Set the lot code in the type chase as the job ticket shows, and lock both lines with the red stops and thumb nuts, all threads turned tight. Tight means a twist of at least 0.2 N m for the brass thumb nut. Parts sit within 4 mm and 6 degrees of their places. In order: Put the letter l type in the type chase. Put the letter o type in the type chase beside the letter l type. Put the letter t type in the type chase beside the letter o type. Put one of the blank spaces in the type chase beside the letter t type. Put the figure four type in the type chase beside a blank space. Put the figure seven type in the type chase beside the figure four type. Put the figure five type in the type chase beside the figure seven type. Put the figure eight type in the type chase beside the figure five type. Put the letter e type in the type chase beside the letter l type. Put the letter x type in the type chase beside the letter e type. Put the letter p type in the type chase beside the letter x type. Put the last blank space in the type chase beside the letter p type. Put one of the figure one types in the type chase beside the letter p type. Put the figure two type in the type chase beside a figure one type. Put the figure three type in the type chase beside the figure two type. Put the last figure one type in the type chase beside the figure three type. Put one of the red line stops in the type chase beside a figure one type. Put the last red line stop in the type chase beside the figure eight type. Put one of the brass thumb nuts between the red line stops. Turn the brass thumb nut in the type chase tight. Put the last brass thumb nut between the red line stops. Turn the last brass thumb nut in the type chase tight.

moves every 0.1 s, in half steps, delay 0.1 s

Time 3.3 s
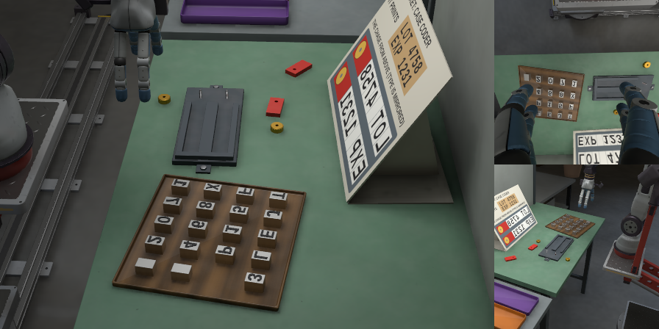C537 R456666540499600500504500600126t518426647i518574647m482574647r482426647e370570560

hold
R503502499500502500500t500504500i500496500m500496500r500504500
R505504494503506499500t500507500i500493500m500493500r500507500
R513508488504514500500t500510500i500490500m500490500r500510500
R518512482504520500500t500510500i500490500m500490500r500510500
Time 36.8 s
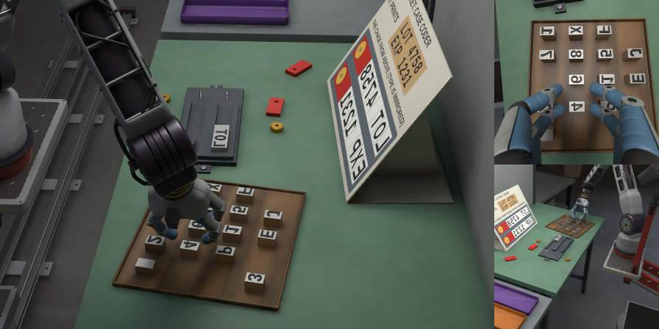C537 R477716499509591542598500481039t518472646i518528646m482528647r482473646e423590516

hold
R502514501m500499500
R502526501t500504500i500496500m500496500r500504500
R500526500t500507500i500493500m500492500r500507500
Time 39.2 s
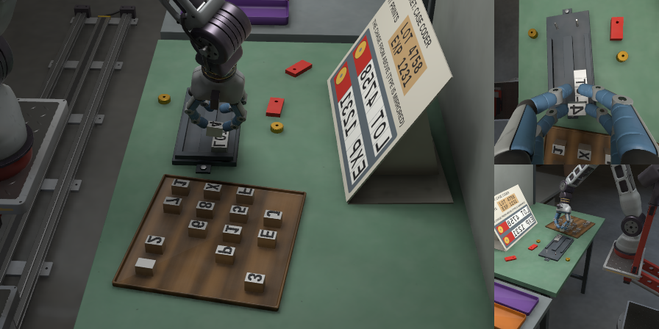C537 R486706571492590542599512493007t518487644i518510643m482521646r482479646e426581554

R513526598503496504500
R507540562
R504546522
R502532501502500501500
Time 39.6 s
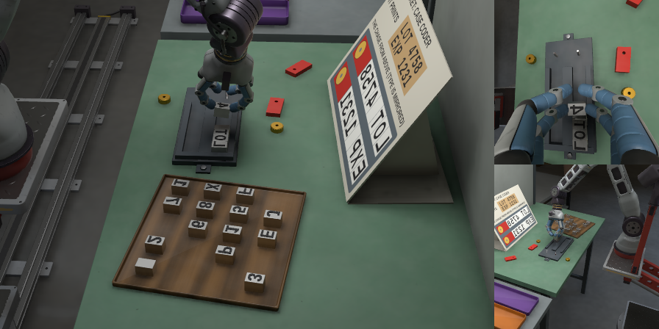C537 R488712588489590542599515496007t518487644i518510643m482521646r482479646e433585560

hold
hold
hold
R500500500
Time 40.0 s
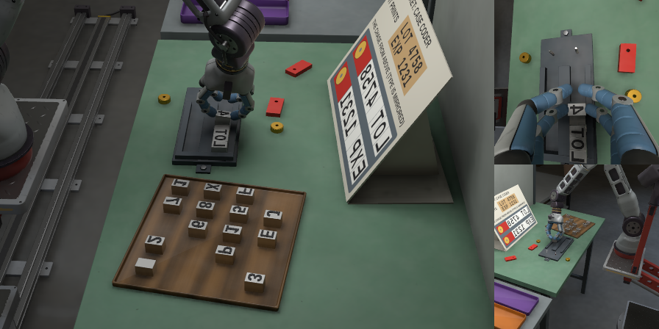C537 R488715588488590543599515496007t518487644i518510643m482521646r482479646e434586560

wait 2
R500504500
R499508502
R502510501
R504508502501500498500
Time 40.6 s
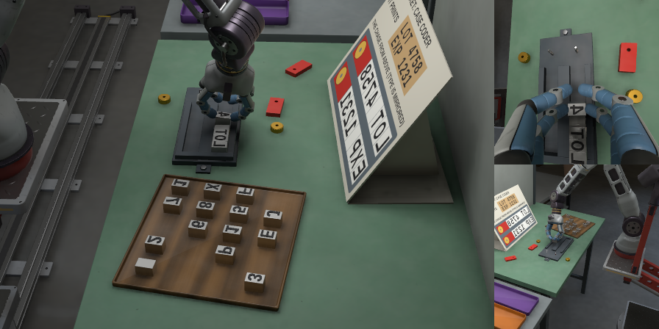C537 R488716588488590543599515496007t518487644i518510643m482521646r482479646e435587560

R501506498500502491500
R495506497499500484500
R493508496499500479500
R493510496498500481500
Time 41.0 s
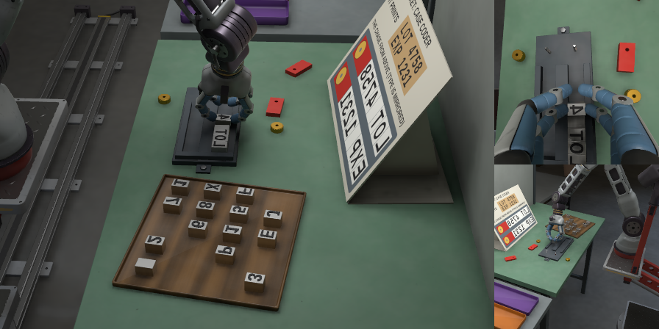C537 R488718588497590543600506496007t518487644i518510643m482520646r482479646e433585560

R495506497498500486500
R496504498
hold
R500500500
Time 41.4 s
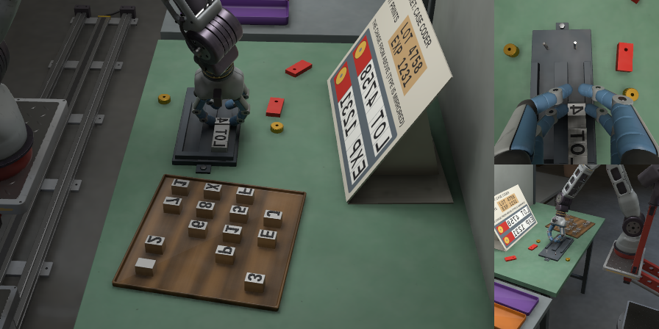C537 R487719587502591542600499496007t518487644i518510643m482520646r482479646e431584559

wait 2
Rt500499500i500501500m500489496r500512496
Rt500495501i500506501m500495498r500506498
Rt500489502i500513503m500503500r500498500
Rt500487503i500516504m500507501r500494501
Rm500507501r500493501
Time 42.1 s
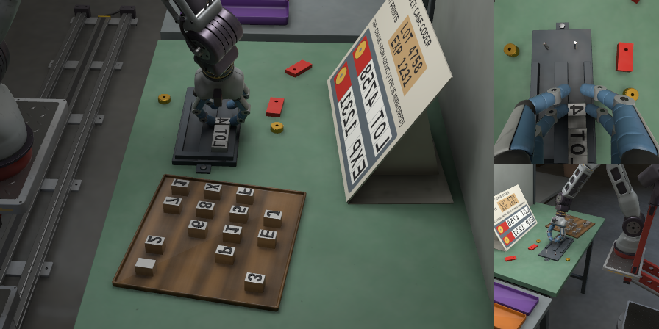C537 R487719587502591542600499496022t518480645i518518645m482522646r482478646e431584560

Rr500493501
Rm500502500r500494500
Ri500501500
R500494500
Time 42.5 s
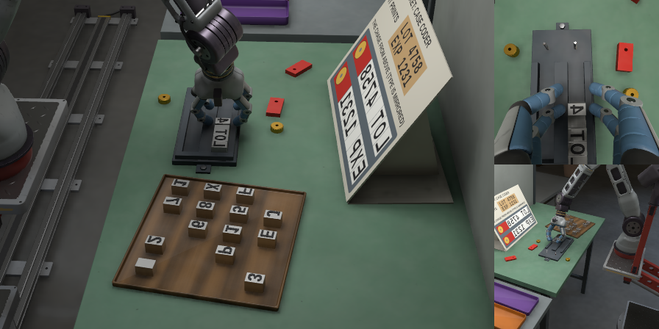C537 R487719587502591542600499496038t518473647i518527647m482528647r482472646e431584560

R500476500r500498501
R495460488500502500500r500500501
R487452460500504500500r500502500
R476458432
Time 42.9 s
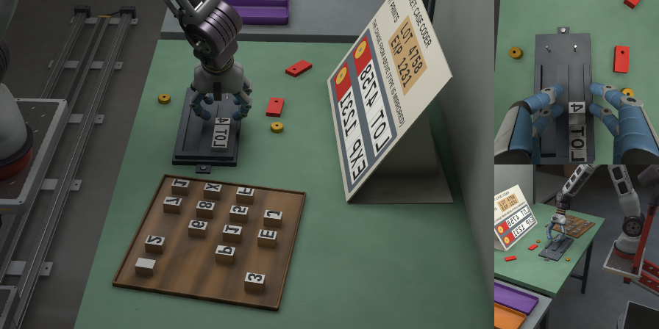C537 R486713586503591542600499495038t518473647i518527647m482528647r482470647e425581558

R471476411500506500500
R467494401499508502500
R466500398499508502500r500501500
R466500398499508502500
